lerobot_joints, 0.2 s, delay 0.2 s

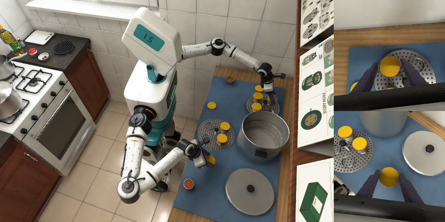R joints 105 82 -110 142 -110 60 -144, 395 -238 125, 44 24 -86, 48 -88 0, 58. L joints 91 30 -104 53 -93 57 -153, 719 292 81, 42 1 -91, 2 -100 0, 70. Torso joints 391. Base. Camera 394 -747 1273, -22 54 -81, 96 26 -8
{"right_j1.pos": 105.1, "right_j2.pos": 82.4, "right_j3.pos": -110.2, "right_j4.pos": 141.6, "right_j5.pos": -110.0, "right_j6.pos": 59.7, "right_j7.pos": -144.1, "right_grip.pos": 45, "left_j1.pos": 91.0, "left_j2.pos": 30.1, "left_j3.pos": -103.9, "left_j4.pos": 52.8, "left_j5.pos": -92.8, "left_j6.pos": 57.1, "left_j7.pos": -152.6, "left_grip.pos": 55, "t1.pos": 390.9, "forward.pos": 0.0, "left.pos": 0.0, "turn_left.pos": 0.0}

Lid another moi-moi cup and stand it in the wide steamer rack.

{"right_j1.pos": 108.6, "right_j2.pos": 60.3, "right_j3.pos": -107.2, "right_j4.pos": 140.5, "right_j5.pos": -109.4, "right_j6.pos": 61.8, "right_j7.pos": -126.2, "right_grip.pos": 38, "left_j1.pos": 92.3, "left_j2.pos": 31.0, "left_j3.pos": -103.5, "left_j4.pos": 54.1, "left_j5.pos": -92.5, "left_j6.pos": 58.4, "left_j7.pos": -152.5, "left_grip.pos": 55, "t1.pos": 389.6, "forward.pos": 0.0, "left.pos": 0.0, "turn_left.pos": 0.0}
